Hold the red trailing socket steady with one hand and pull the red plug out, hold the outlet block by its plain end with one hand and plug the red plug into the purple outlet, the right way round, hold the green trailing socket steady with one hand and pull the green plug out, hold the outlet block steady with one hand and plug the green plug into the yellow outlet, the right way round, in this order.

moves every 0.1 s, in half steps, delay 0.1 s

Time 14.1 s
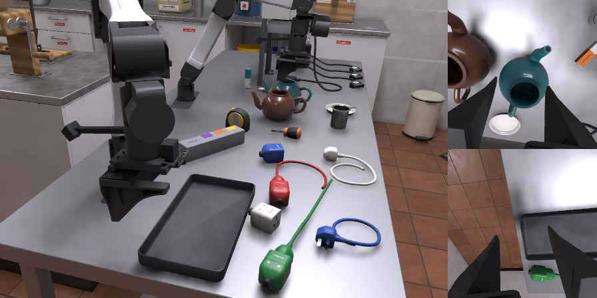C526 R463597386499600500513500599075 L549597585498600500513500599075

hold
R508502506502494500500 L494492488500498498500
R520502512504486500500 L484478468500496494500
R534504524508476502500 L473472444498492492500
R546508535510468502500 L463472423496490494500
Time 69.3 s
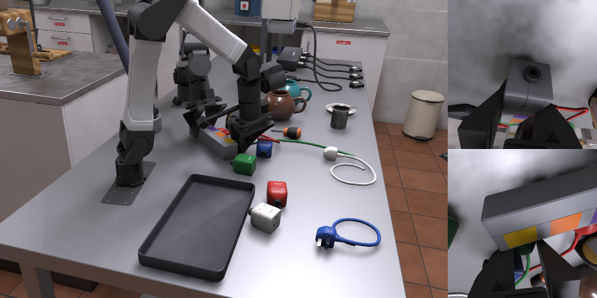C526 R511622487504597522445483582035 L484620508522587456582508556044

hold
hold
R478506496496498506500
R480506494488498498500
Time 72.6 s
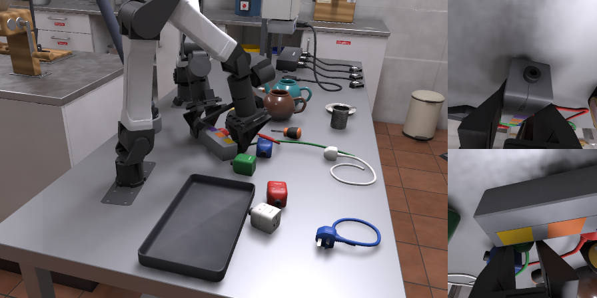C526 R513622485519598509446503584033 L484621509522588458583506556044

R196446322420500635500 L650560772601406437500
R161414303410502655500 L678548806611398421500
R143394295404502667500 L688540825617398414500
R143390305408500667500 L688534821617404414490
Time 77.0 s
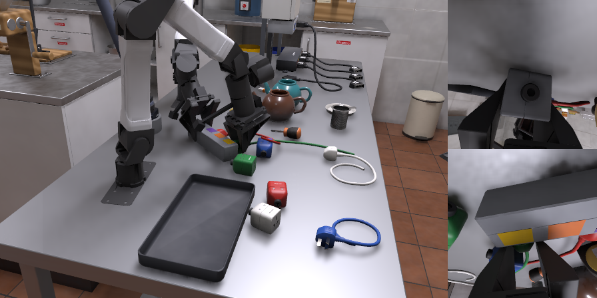C526 R512622483519598510440503580033 L483623507537571440581507558044

R199436310416498633500 L652596922655404430500
R500500500500500500500 L500500500500500500500
hold
hold
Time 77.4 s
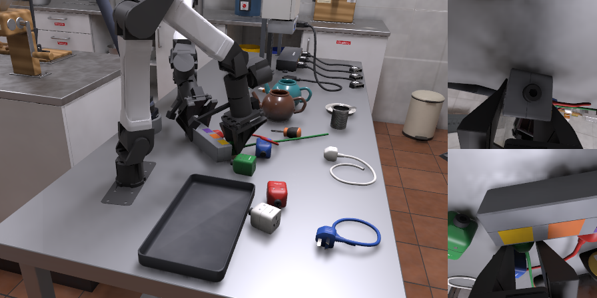C526 R511621482517598508442504582033 L481621504534569437582511556045

hold
hold
hold
R504494498 L512516526512494496500
R508494506496494500500 L514508522508494496500
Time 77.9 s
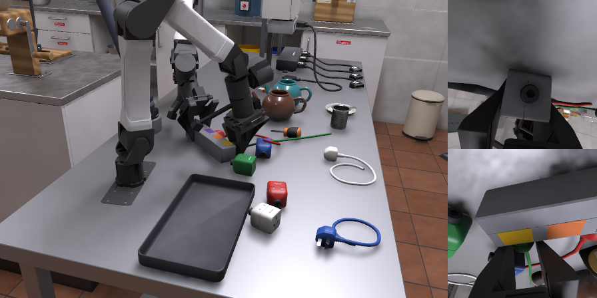C526 R512622483518598510442502581033 L482620503535568436582511557044

R512492510 L514502518506496496500
R510490514 L514500520
R492494502494496504500 L513526548520494496500
R468500484490498514500 L519556582536488494500
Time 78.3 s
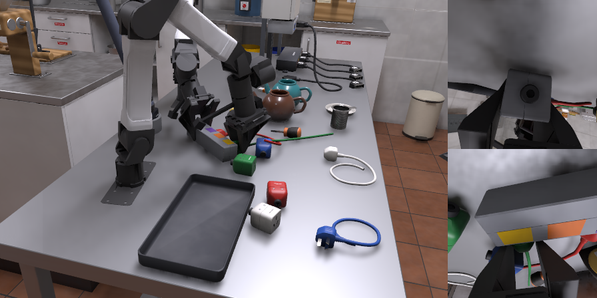C526 R512622485517598509440503580033 L483620505536569437581510557044

R429500453478500532500 L544572621550472489500
R389494422465500548500 L578582663564456477500
R345486394453498567500 L607582701574440465500
R310478371443498583500 L631580732585428455500
R302476369443500587500 L637578738585426451500
R302476371 L635576736585426451500
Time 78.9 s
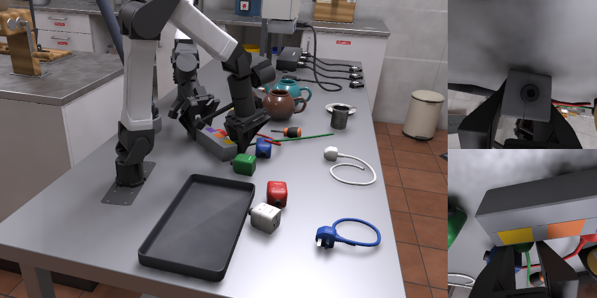C526 R512622483516599506441504580033 L483622507537571440580509559044

hold
L635576736
R500500500500500500500 L500500500500500500500
hold
hold
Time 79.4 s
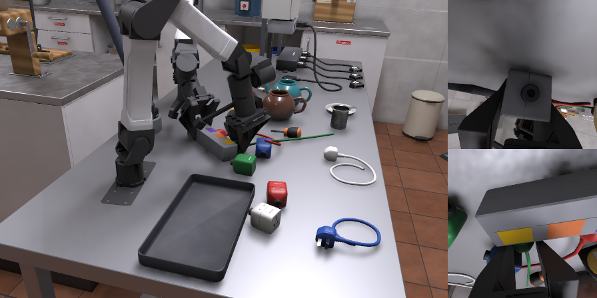C526 R514622485519598510441503581033 L483621506536570438581510558044

hold
hold
R502504500500500496500 L514506526506496498500
R508506512504500492500 L531510546510494496500
R476516488494500508500 L551540601530478490500
